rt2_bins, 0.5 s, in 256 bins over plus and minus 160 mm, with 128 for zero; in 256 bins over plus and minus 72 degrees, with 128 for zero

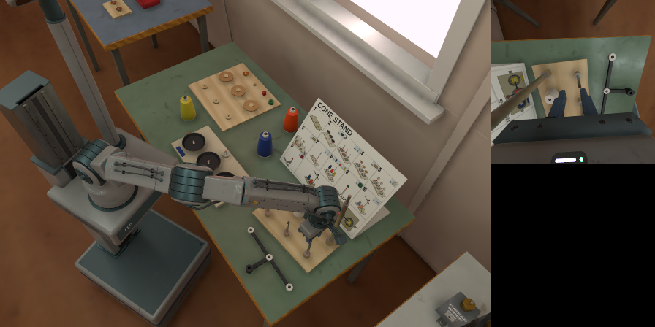R 708 202 144, 0 1 -100, -36 -93 -1, 28. Base. Camera 787 -327 1236, -30 49 -82, 85 52 0

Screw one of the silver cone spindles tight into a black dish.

0 131 119 128 128 128 127 190 128 128 128
